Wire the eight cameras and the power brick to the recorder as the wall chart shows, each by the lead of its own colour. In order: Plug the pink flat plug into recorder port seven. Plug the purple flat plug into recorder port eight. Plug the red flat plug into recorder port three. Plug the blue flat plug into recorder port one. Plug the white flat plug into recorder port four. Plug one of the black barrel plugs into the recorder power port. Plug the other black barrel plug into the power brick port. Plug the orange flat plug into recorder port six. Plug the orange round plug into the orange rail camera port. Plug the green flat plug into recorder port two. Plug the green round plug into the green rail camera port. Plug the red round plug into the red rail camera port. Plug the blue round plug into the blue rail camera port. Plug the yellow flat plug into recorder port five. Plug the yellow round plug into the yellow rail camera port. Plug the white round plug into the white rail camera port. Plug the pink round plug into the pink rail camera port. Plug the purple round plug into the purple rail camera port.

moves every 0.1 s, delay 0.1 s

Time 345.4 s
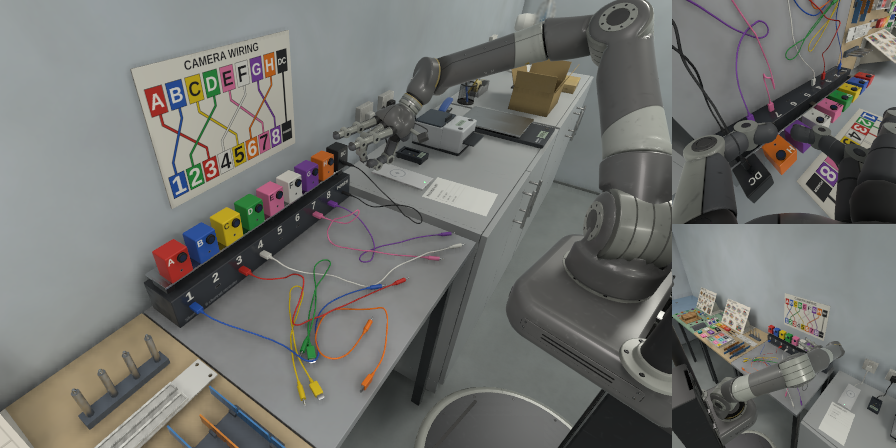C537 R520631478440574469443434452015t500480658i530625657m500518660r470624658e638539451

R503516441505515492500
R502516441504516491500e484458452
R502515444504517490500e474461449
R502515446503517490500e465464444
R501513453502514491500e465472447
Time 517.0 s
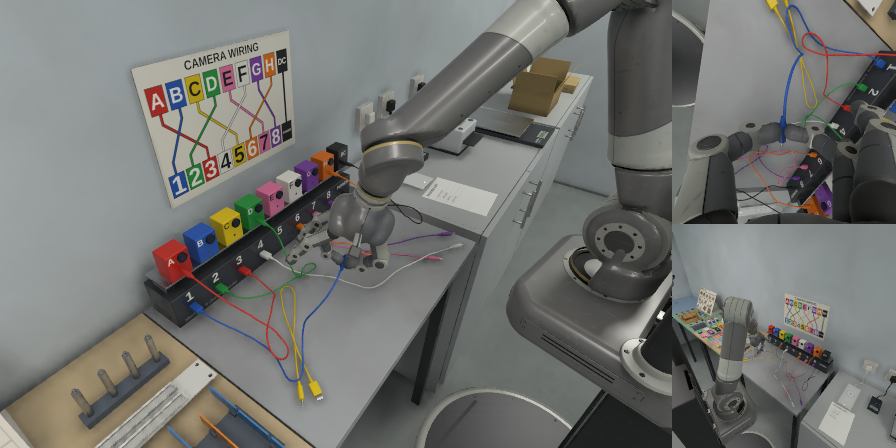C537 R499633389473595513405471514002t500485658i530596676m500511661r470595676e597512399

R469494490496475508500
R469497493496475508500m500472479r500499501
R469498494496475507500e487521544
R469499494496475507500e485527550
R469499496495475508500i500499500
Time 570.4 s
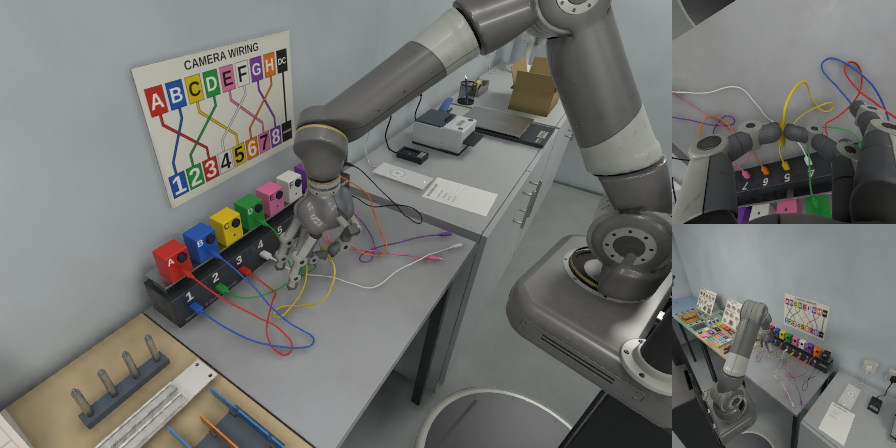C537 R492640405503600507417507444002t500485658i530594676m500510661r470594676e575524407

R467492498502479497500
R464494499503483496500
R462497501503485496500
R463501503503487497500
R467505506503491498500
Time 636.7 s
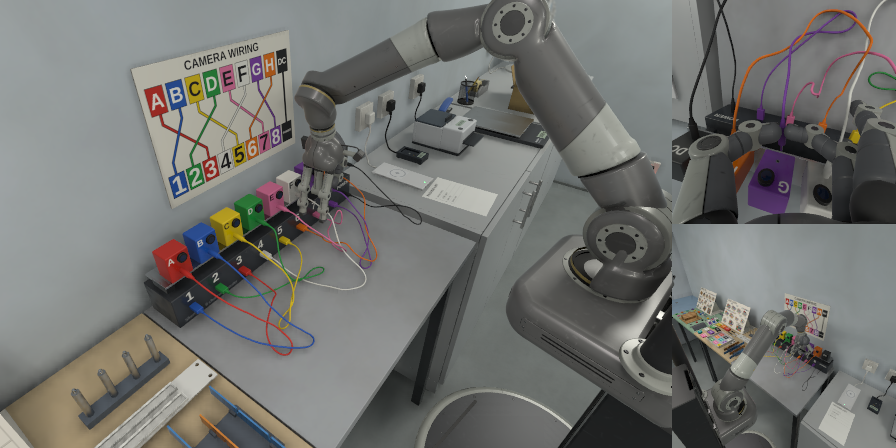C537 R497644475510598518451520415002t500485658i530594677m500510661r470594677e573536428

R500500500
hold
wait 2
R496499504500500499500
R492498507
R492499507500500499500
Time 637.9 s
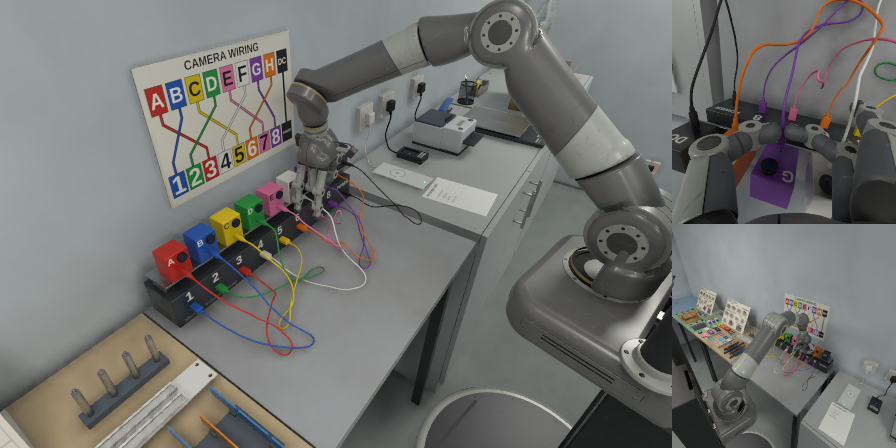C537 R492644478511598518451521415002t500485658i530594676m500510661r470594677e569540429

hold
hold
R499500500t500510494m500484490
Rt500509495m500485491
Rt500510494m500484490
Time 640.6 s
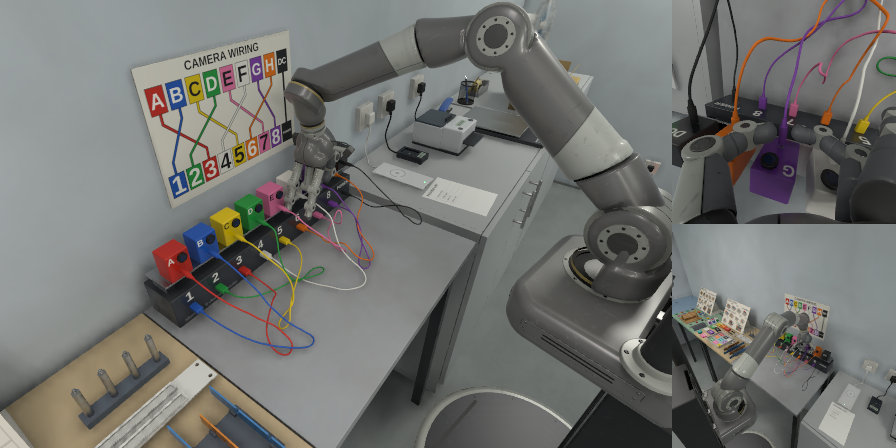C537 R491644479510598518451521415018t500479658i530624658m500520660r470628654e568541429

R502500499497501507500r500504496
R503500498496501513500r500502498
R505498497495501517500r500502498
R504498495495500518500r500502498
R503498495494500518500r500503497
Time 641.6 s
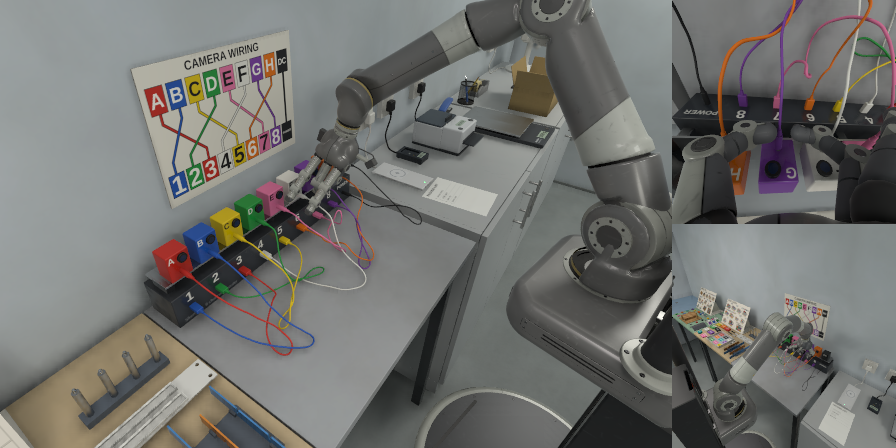C537 R493645475473596507447492415016t500479658i530624657m500519660r470626656e591531435

hold
Rt500504500m500496500
Rt500505500
Rm500495500
Rt500504500m500495500
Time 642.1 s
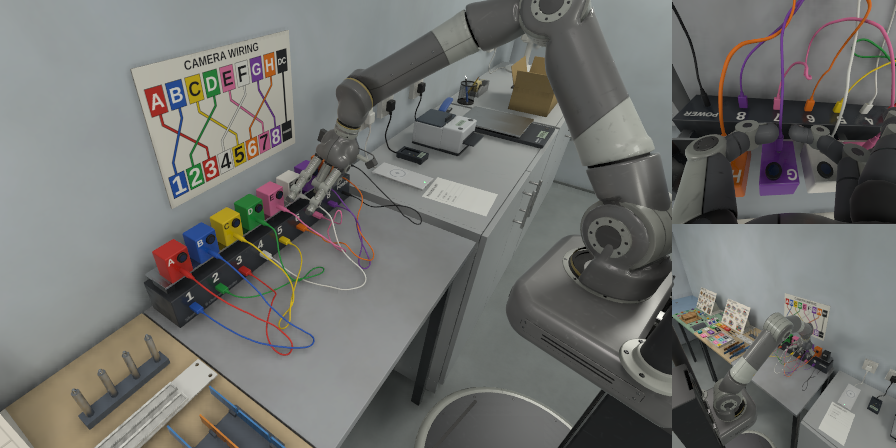C537 R494645476473596507447491415009t500483658i530624657m500515660r470625657e591531435

Rt500503500m500495500
Rt500503500m500495500
Rt500504500m500495500
Rt500504500m500496500
Rt500504500
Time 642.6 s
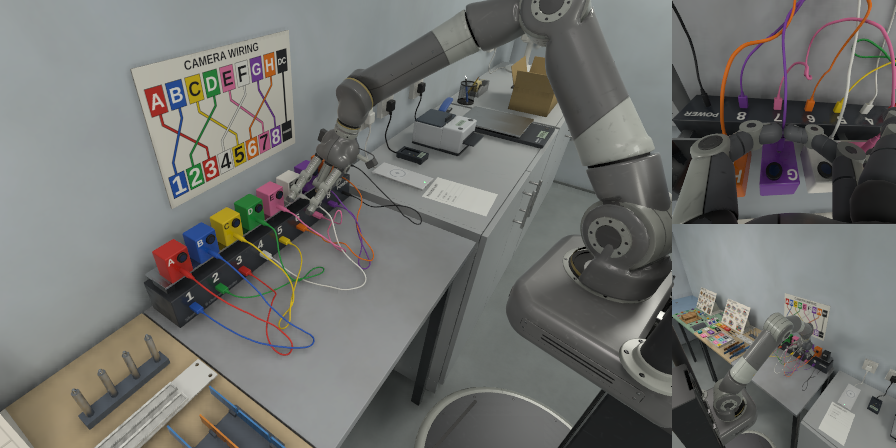C537 R494645476473596507447491415000t500486658i530624657m500509660r470625657e591531435

R499499500t500503498i500499501m500495497r500499501
R499497500t500510493i500494505m500484490r500496503
R498497501t500516489i500493506m500475483r500492506
R497499502t500518487i500492506m500473480r500492507
R496500503i500492506r500492506
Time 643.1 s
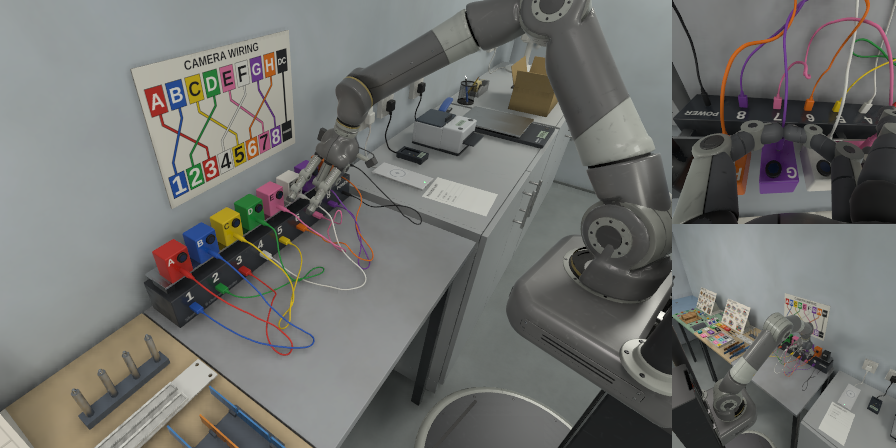C537 R493644476473596507447491415000t500487659i530618662m500508660r470618662e591531435

R495499504500499501500i500492506m500473480r500492506
R494498506501498501500i500492505r500491506
R492498507501498501500i500492505
R491498507501498501500i500492505r500501499
R492499507500498500500i500492505
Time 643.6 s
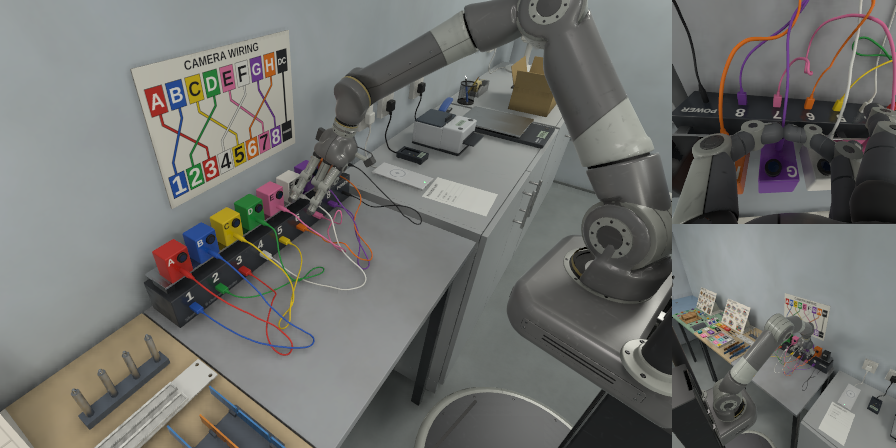C537 R492645477473596506449491414000t500487659i530607670m500508660r470603673e590532436

R491498507501498501500i500492505
R490498508501498501500i500491504
R490498508
hold
hold
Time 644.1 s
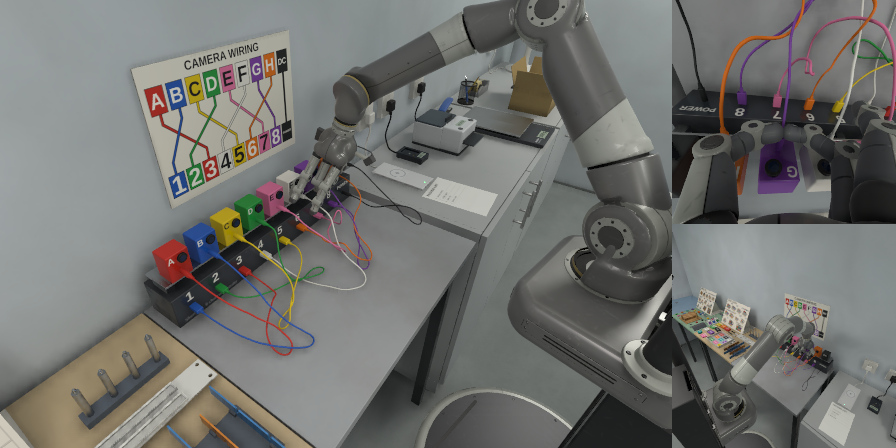C537 R492645477473596505451491413000t500487658i530595676m500508660r470602674e590533437

R488498509
R486498510
hold
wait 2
R491497507502501501500t500515489i500502499m500476483r500503498
R495497503502502501500t500505495i500512494m500490492r500514491
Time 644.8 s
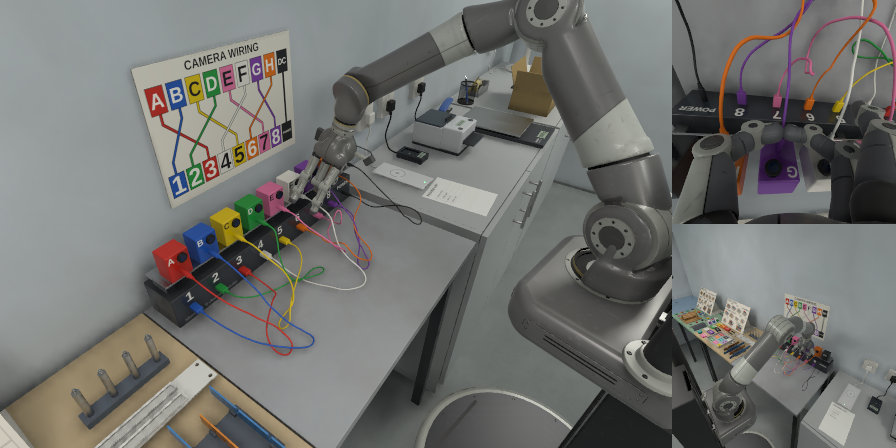C537 R492645477473596506450491414000t500487658i530596675m500508660r470602674e590533437

R497498501501502501500t500494500i500523487m500506499r500521485
R499498500t500490501i500521487m500513500r500519486
R500497500501501500500t500489501i500516489m500515501r500511492
R502496499500501500500t500492500i500511491m500510502r500505496
R502492499t500497499i500507494r500505495
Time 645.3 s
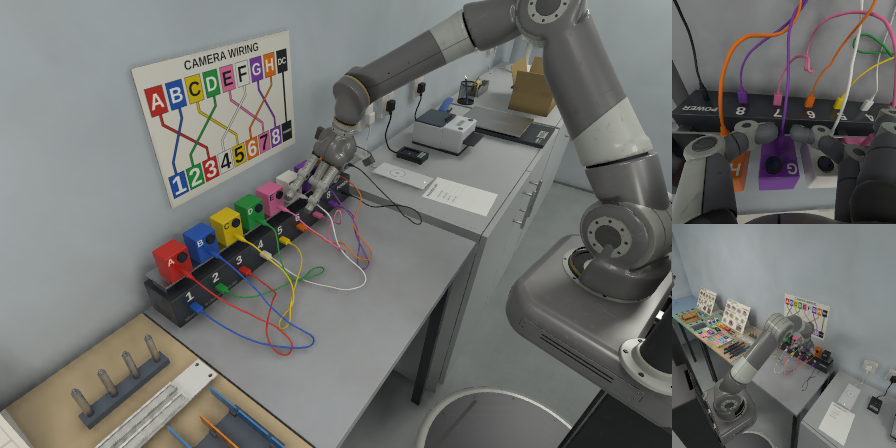C537 R492643477472596507448491415020t500477659i530621660m500521660r470620661e591531435

R503488499500501500500m500500501
R504483496m500499500
R505482495
R504488497
hold
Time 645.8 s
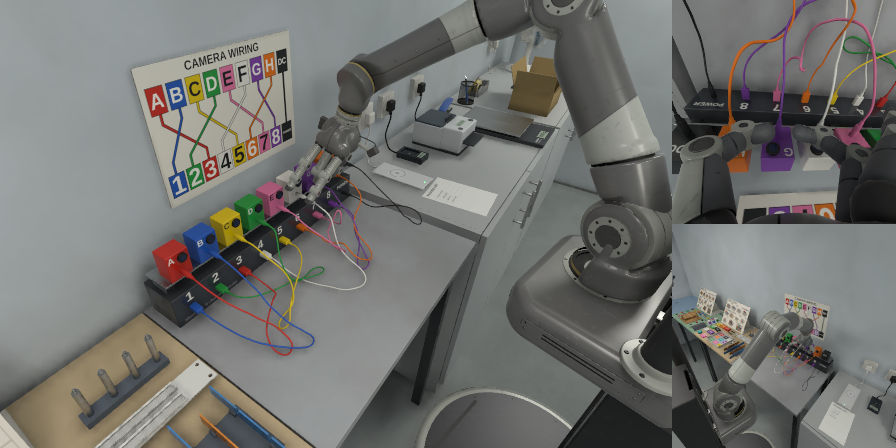C537 R494636475472596508447491416020t500477658i530624657m500521660r470624657e594527432

hold
hold
hold
R503498499t500497500m500503500
R506496497t500496500m500504500
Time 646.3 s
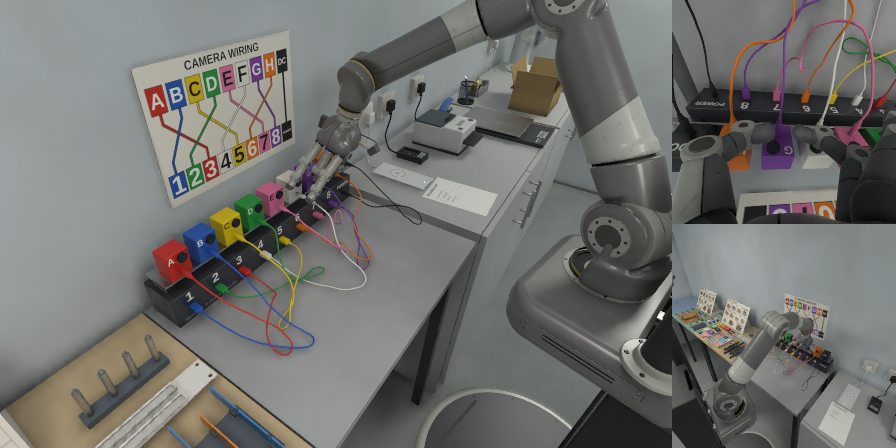C537 R494635475472596507447491416021t500477658i530624657m500521660r470625657e594527431

R512491494500500499500t500494500m500506500
R518487491t500497500m500503500
R527483487500501498500t500494500m500507500
R536480485t500497500m500503500
R541480483500501497500t500492501m500508500
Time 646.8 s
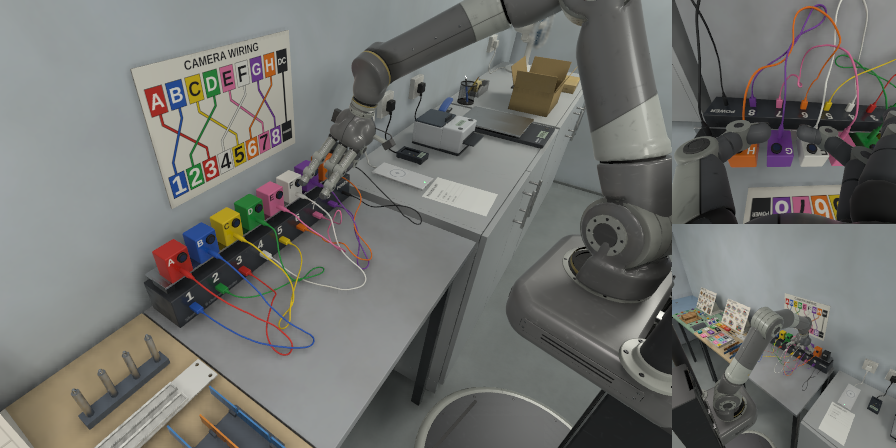C537 R507628469474596508446493416035t500470657i530625657m500529660r470625657e603518422

R544482484500502496500t500497501m500502500
R545486485500502496500t500492504m500508504
R546488485500501496500t500498500m500501500
R547489486499501495500t500494505m500508508
R547489486499502495500t500494506m500506506
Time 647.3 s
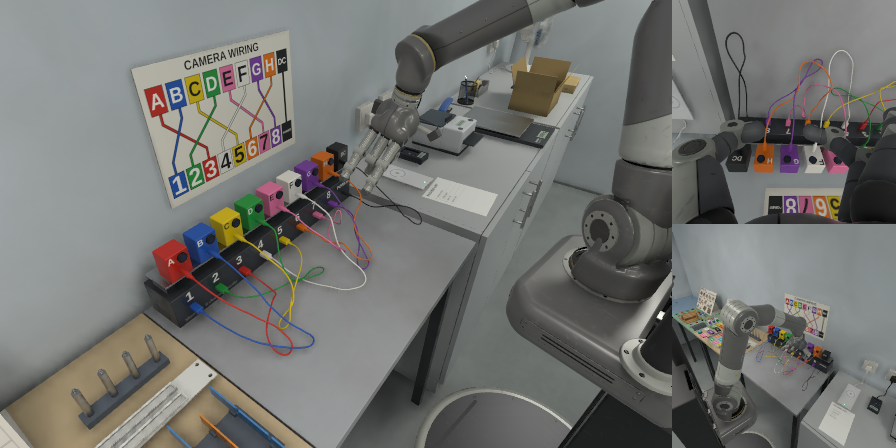C537 R532620461481598510443497418047t500464660i530625657m500535663r470625657e615509399

R546489486499502496500t500491512m500509511
R544489486500501497500t500495506m500502503
R536491489500501497500t500492510m500506509
R526494492t500497502m500500501
R516497496t500493505m500508506
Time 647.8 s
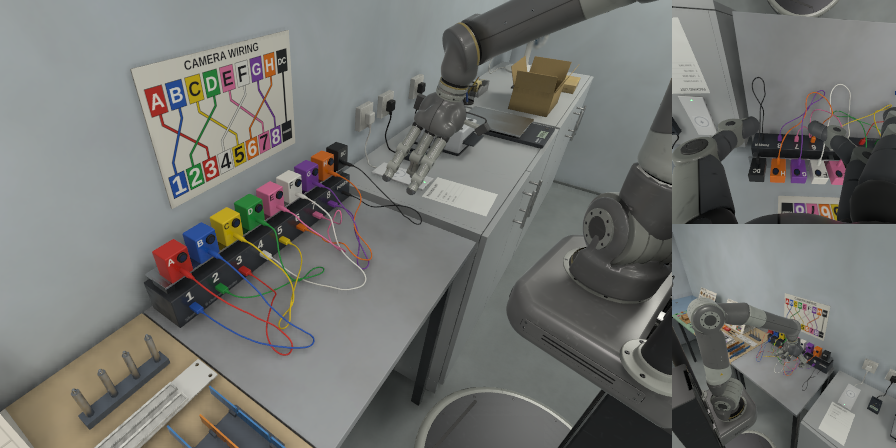C537 R554615455485598511441500419070t500452674i530625657m500545675r470625657e618506375

R509498498
R504499499
Rt500499501
hold
hold
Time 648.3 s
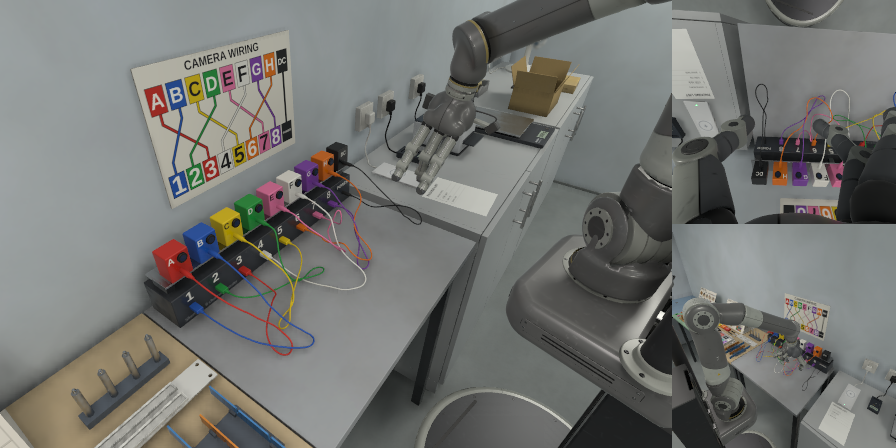C537 R556614454486598510441500419080t500448676i530625657m500551678r470625657e618506373

hold
hold
hold
hold
hold
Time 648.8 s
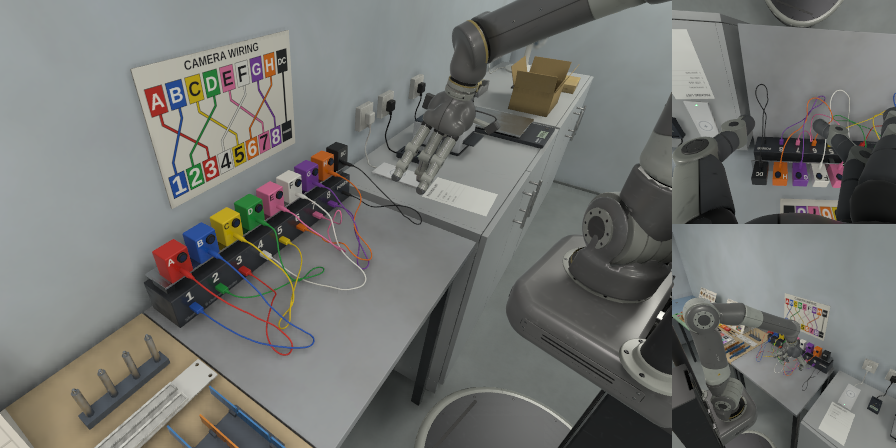C537 R556614454486598510441500419080t500448676i530625657m500551678r470625657e618506373

hold
hold
hold
hold
hold
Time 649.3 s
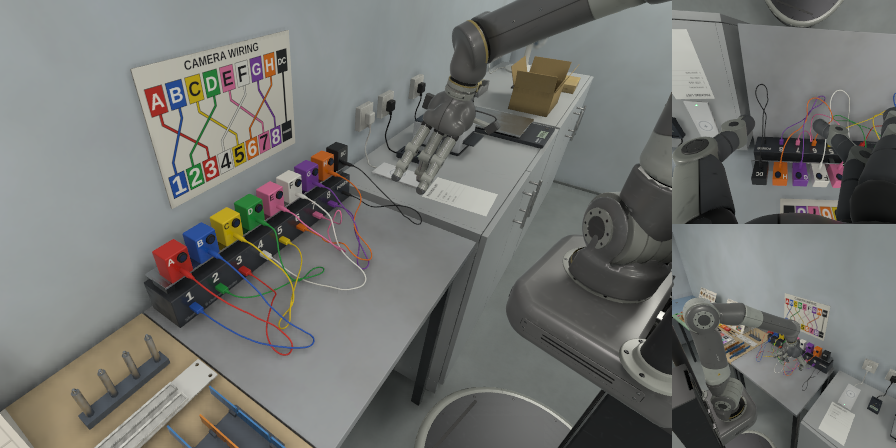C537 R556614454486598510441500419080t500448676i530625657m500551678r470625657e618506373

done
